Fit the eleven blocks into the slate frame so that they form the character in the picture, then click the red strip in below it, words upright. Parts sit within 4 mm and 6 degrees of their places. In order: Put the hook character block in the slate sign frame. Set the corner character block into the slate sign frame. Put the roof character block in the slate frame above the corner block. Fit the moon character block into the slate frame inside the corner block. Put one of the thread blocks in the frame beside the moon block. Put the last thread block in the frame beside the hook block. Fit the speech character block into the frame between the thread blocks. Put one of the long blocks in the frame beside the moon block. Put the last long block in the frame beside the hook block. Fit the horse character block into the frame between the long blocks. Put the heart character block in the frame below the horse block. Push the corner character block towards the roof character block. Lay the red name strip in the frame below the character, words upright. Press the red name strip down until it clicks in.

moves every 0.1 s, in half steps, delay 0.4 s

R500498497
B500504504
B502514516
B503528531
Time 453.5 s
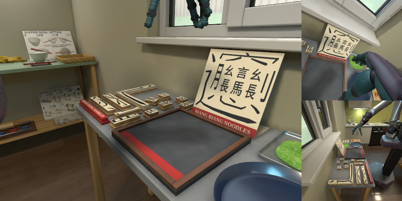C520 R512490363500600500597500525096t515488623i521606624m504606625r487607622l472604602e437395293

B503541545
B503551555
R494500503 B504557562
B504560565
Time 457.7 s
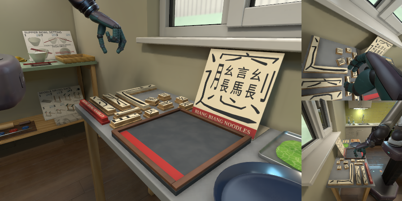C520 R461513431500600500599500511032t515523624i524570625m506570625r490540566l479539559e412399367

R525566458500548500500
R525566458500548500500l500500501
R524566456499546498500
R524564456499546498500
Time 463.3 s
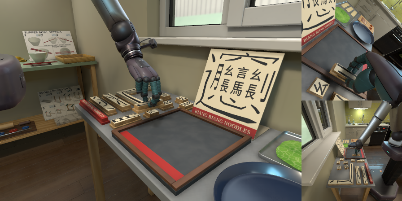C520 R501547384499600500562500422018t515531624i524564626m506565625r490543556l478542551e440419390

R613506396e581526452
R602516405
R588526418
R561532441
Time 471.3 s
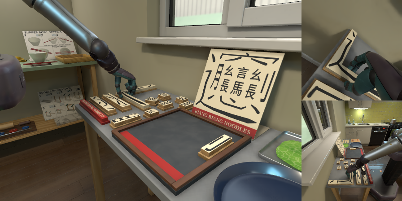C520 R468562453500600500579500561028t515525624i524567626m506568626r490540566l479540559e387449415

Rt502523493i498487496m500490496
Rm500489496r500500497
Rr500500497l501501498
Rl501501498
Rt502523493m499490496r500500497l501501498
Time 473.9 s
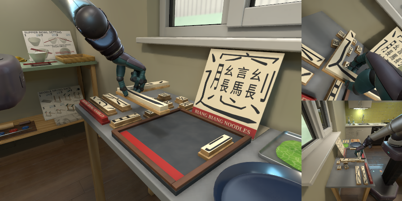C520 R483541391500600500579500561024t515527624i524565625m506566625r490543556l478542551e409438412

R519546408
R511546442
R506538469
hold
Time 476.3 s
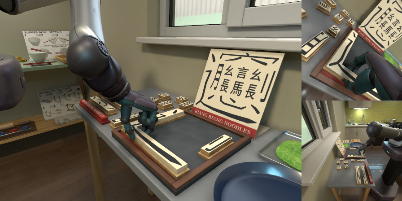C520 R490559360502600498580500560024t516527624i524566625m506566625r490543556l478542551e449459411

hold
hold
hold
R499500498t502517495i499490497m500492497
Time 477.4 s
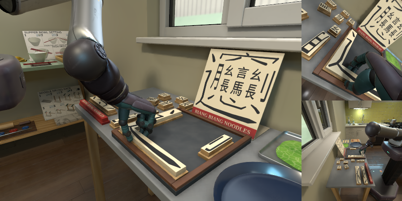C520 R488559359500600500580500560028t515525624i524567626m506568625r490543556l478542551e451460410

R499498498r500497505l500498505
R499490498r500499506l500499503
R498476501t500495500i500505500m500506500r500500504
R492458512t500493500i500507500m500508500r500501503l501500502e462460508
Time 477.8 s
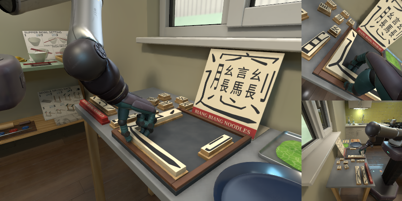C520 R488559359500600500580500560034t515522624i524571626m506571625r490542558l478541553e451460410

R485446531r500500502e433444513
R475448560r500500502e394432522
R464458589l500500502e359428524
R455474613r500499501e335434520
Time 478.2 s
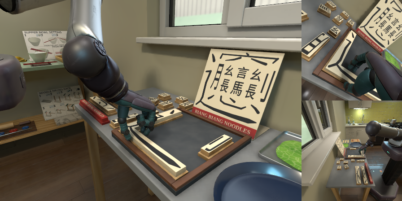C520 R488556360500600500580500560042t515518624i524575626m506576626r490541563l478540556e449457410

R449486629r500499501e326440509
R445494635e328446495
R443496636e340450481
R443498636e357454471
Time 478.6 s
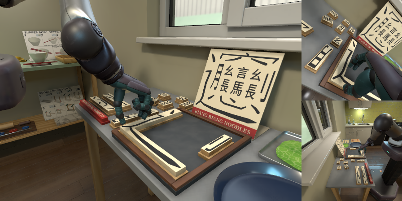C520 R484549372500600500580500561048t515515624i524578626m506579625r490541565l478540559e430446414

R444498638e375458462
R444498638500498500500e396462460
R443498640e416468459
R444502638e434476466
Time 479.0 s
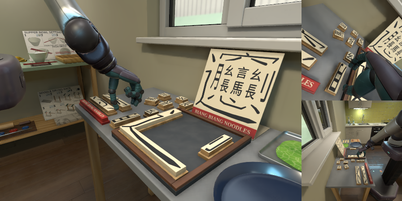C520 R475549394500600500580500561049t515515624i524578626m506579625r490540566l478540559e404438412

R445510635e452488478
R450522622e464508494
R456534606e473524508
R467538577e481534515
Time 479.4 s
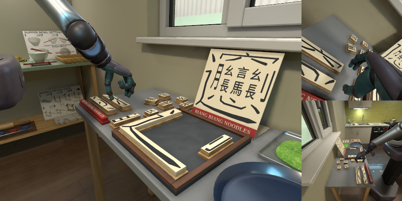C520 R467549416500600500579500561049t515515624i524578626m506579625r490540566l478540559e389432406

R479532549e485532516
R489520525e490524511
hold
hold
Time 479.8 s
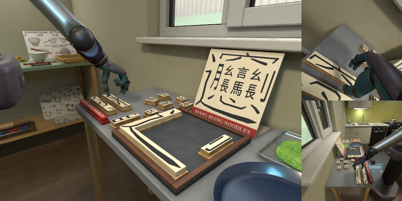C520 R460554434500600499579500561049t515515624i524578626m506579625r490540566l478540559e384434406

hold
hold
R499508498
R501516497
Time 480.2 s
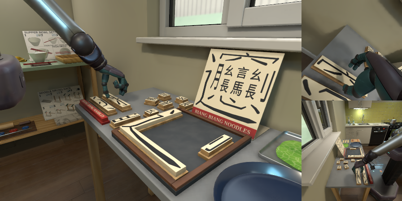C520 R458556438500600500579500561049t515515624i524578626m506579625r490540566l478540559e383437408

R501526497
R501530497t500505500i500494500m500495500
R501526497
R499518498t500505500i499494500m500495500
Rt500504500i499494500m500495500
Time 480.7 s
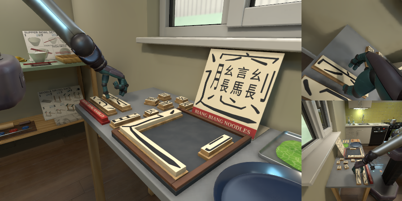C520 R458558438500600500579500561049t515515624i524578626m506579625r490540566l478540559e383439409

R499504498t500504500i500494500m500495500
Rt500504500i500499500m500495500
Rt499500500i500498500m500499500
Rt500507499i499495499m500497499r500500499
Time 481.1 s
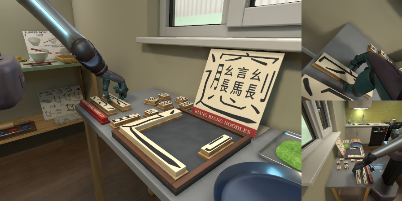C520 R458562438500600500579500561038t515520624i524572626m506574625r490540566l478540559e382443411

Rt501514497i499491498m500494498r500500497l501500498
Rt502518495i499490497m499492497
Rr500500497l501500497
Rt501518496i499489498m499491498r500500497
Rm500492498l500500498
R501496497r500500497l500500498
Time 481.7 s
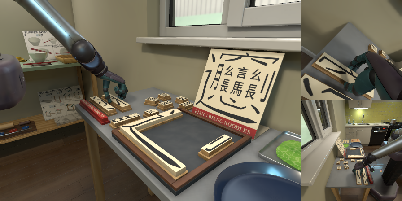C520 R458562438500600500579500561033t515522624i524569626m507570625r490540564l479540558e382444411

R501488497
R502476495i499490497m500492497r500501497l500501498
R509456491
R520438482t502519496r500501498l500501498
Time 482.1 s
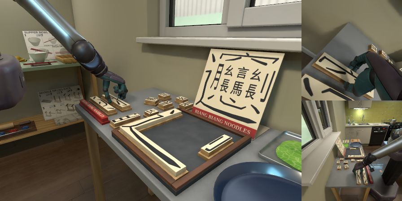C520 R458562438500600500579500561032t515522624i524569626m506569625r490540561l479540555e382444411

R544428467e548428470
R567430450r500501498l500501498e565432473
R588444433e580450483
R603460422e592468495
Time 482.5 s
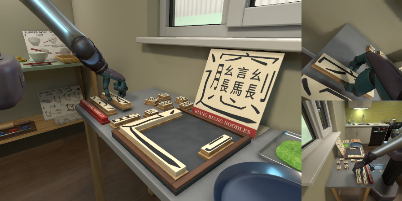C520 R460557437500600500579500561032t515522624i524568626m507569625r490541558l479541553e384438408

R613476415t503519496r499502499e600490507
R619486413e607504513
R620494410e611516513
R620496410e614520510
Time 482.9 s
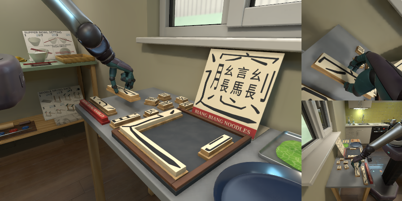C520 R472548428500600500579500561032t515522624i524568626m507569625r490541556l478542551e396429405

R620498410e618524503
R620498410e620526498
R619498409e621528491
R619498409e620530483
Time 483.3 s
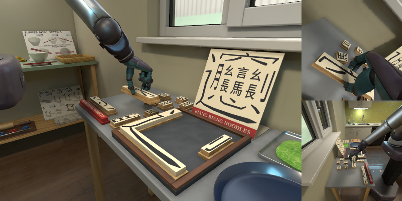C520 R491546414500600500579500561032t516522625i524569626m507569625r490543556l478542551e413430407

R620498410e619532477
R620498410e617536471
R618500411e614540466
R616506412e612544460
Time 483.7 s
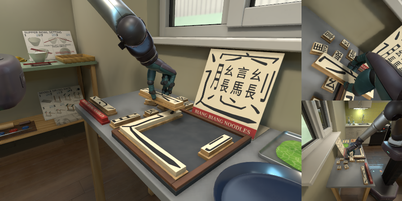C520 R510546401500600500579500561032t516522625i524569626m507569625r490543556l478542551e432434406

R604518420500498500500e603550460
R589528431e591554463
R564532451
R539528469
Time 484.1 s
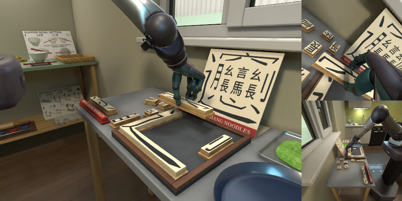C520 R529547387500600500579500561032t516522625i524569626m507569625r490543556l478542551e450440401

R519518485
hold
hold
hold
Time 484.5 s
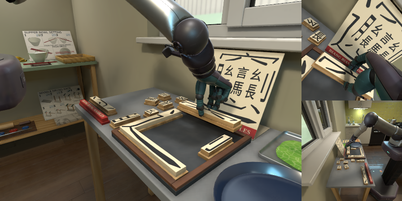C520 R541551378500600500578501562032t516522625i524569626m507569625r490543556l478542551e462447396

hold
R498506501499502498500
R498512501496502495500
R497522503496502495500
R497526503493502494500
